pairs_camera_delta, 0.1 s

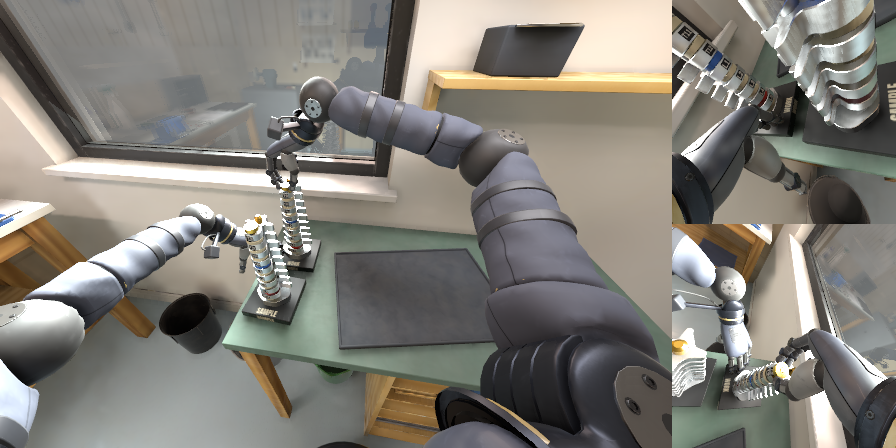R -125 -98 560, 0 77 63, -85 -33 41, 21, tips 14 29 124, 24 65 125, 6 65 125, -9 40 60, -21 40 54. L -222 118 675, 2 77 64, -91 28 -32, 96, tips 15 12 123, 21 -104 125, 4 -107 125, -12 -107 122, -28 -104 102. Base. Head -29 39. Camera 550, 0 -78 -63

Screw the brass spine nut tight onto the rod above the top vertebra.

R: position x=+0 y=+0 z=+2 rotation rx=-0.3 ry=-15.0 rz=-12.0 grip=+3 thumb thumb_x=+0 thumb_y=-1 thumb_z=+0 index index_x=+0 index_y=+3 index_z=+0 middle middle_x=+0 middle_y=+3 middle_z=+0 ring ring_x=+0 ring_y=+0 ring_z=+1 little little_x=+0 little_y=+0 little_z=+1 | L: position x=+0 y=+5 z=+4 rotation rx=-0.9 ry=-0.6 rz=+0.9 thumb thumb_x=+0 thumb_y=+0 thumb_z=+1 index index_x=+0 index_y=-2 index_z=+0 middle middle_x=-1 middle_y=+0 middle_z=+0 little little_x=+0 little_y=-1 little_z=+0 | base forward=+0 left=+0 turn_left=+0.0 | head pan=+0.1 tilt=+0.0
